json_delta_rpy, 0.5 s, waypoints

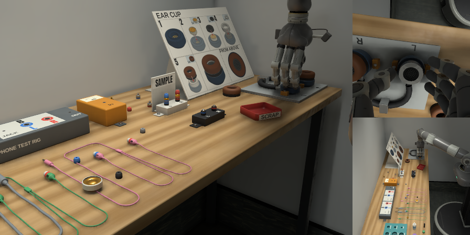R 456 -578 59, 0 0 -100, 2 100 0, 61, tips 0 -43 176, 30 41 178, 0 41 178, -30 41 178. Camera 108 540 326, 55 -76 -34, -81 -59 0

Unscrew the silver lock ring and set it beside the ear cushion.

{"arm": {"position": {"x": -0.3, "y": -0.2, "z": -1.3}, "rotation": {"roll": -0.1, "pitch": 0.1, "yaw": -9.9}, "grip": 0.21, "thumb": {"thumb_x": 0.0, "thumb_y": 11.4, "thumb_z": -0.2}, "index": {"index_x": 0.0, "index_y": -15.2, "index_z": 0.1}, "middle": {"middle_x": 0.0, "middle_y": -9.5, "middle_z": -0.2}, "ring": {"ring_x": 0.0, "ring_y": -15.0, "ring_z": 0.1}}}
